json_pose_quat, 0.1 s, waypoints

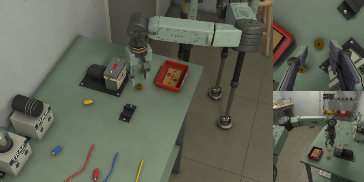R 540 -393 64, 0 0 -100, 34 -94 0, 45. Base. Camera 1483 -398 1057, -66 0 -75, 1 100 -2
{"arm": {"position": [0.540, -0.393, 0.064], "rotation": [0.000, -0.985, -0.171, 0.001], "gripper": 0.045}, "base": [0.000, 0.000, 0.000]}

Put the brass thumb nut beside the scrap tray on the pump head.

{"arm": {"position": [0.540, -0.393, 0.024], "rotation": [0.000, -0.985, -0.170, 0.001]}}
